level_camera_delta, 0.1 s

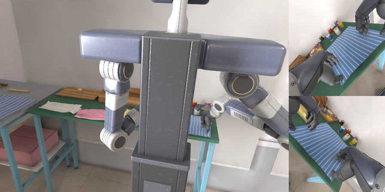R 350 599 968, 0 100 1, -4 -1 100, 39, tips 15 20 124, 21 74 126, 4 74 125, -13 75 122, -28 77 109. L 170 599 1013, 1 100 2, -47 2 -88, 39, tips 15 -19 125, 21 -73 125, 4 -74 125, -13 -75 122, -27 -77 109. Base. Camera 631, 1 40 92, 100 -4 0

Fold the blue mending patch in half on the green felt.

R500509498t500499500i500500500m500500500r500500500l500500500 L499509497500500500499t500500500i500500500m500500500r500500500l500501500 B500500500
